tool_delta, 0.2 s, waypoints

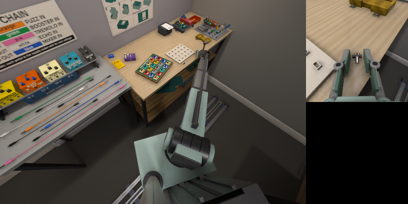R 478 772 1032, 13 46 88, 99 0 -15, 28. Base. Camera 790, 0 87 49, 100 0 0

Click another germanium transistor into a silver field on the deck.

R500500500499500500472 B500500500
